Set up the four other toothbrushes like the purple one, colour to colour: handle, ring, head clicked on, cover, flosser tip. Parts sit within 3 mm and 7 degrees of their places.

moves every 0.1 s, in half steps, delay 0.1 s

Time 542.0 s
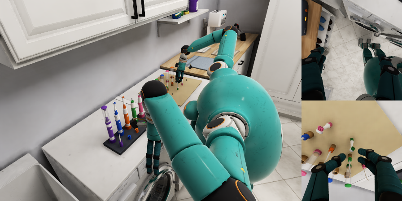C534 R535672566476597496512499401029t500477645i512523647m488522646e612582541 L494626355501600499526500596126t500575645i512426647m488426647e523584288

R498552501
R498552501
R501542502
R500528500
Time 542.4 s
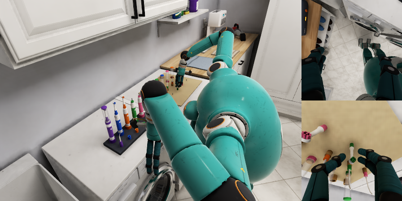C534 R535683566476597496512499401029t500477645i512523647m488522646e608584544 L494626355501600499526500596126t500575645i512426647m488426647e523584288

R500516500
R500508500
R500506500
hold
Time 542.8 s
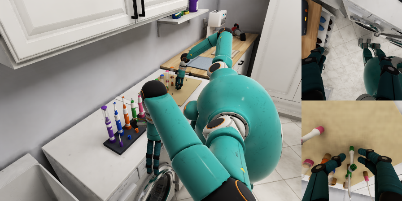C534 R535685566476597496512499401029t500477645i512523647m488522646e607585544 L494626355501600499526500596126t500575645i512426647m488426647e523584288

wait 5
R501498502
hold
R498500501
hold
